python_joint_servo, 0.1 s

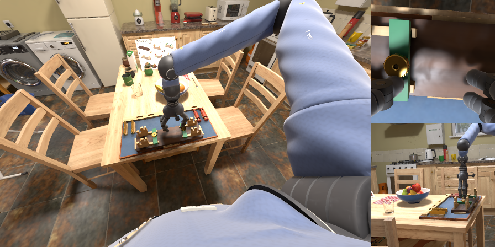R joints 108 29 -115 123 -68 4 91, 611 -80 91, 0 0 -100, -1 100 0, 75, tips 0 -48 177, 15 50 178, -15 50 178. Torso joints 608. Base. Camera 133 -23 670, 63 -16 -76, -25 -97 0
arm.servo_j([1.889, 0.501, -2.008, 2.148, -1.187, 0.077, 1.591])
arm.gripper.move(0.075)
arm.move_thumb(0.000, -0.048, 0.177)
arm.move_index(0.015, 0.050, 0.178)
arm.move_middle(-0.015, 0.050, 0.178)
torso.move(0.608)
base.move(0.000, 0.000, 0.000)

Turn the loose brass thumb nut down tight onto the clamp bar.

arm.servo_j([1.891, 0.523, -2.008, 2.195, -1.194, 0.066, 1.619])
arm.gripper.move(0.085)
arm.move_thumb(0.000, -0.058, 0.177)
